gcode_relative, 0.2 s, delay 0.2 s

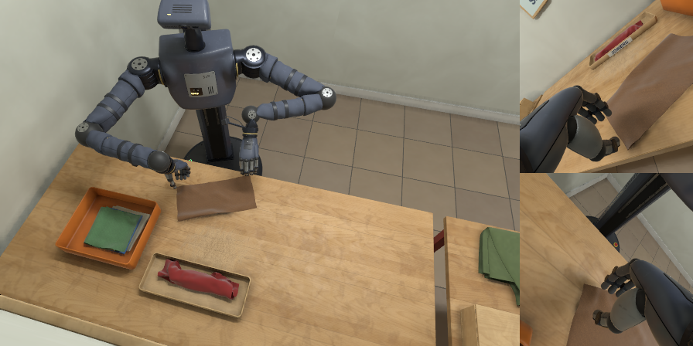R 460 -147 83, 27 -1 -96, -93 26 -27, 36, tips 15 22 124, 21 72 126, 4 72 125, -12 73 122, -28 74 109. L 437 138 83, 20 -3 -98, -95 23 -20, 36, tips 15 -22 124, 21 -72 125, 4 -72 125, -13 -72 121, -28 -75 109. Base. Camera 1180 106 1219, -53 6 -85, 14 99 -1

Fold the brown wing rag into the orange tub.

T1 G91 G1 X3.6 Y0.6 Z7.0 A0.8 B1.2 C-2.6 S36.0
T2 G91 G1 X0.8 Y-1.4 Z6.5 A0.6 B1.6 C-2.4 S36.1
